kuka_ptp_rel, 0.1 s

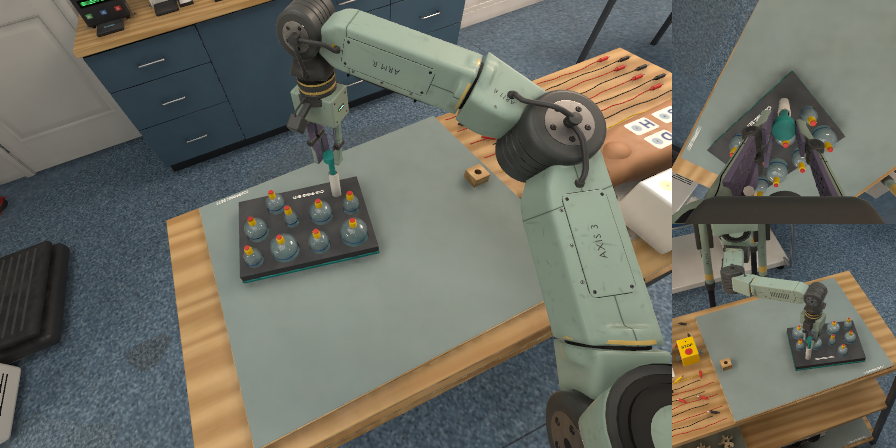R joints 17 113 -84 66 -71 105 -82, 788 192 168, 0 0 -100, -71 -71 0, 28. Torso joints 572. Base. Camera 296 252 624, 57 -5 -82, -25 -96 -11

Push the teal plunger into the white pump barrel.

PTP_REL {A1 0.37, A2 -0.62, A3 -0.25, A4 1.05, A5 -0.30, A6 -0.75, A7 0.45}
GRIP(0.5)
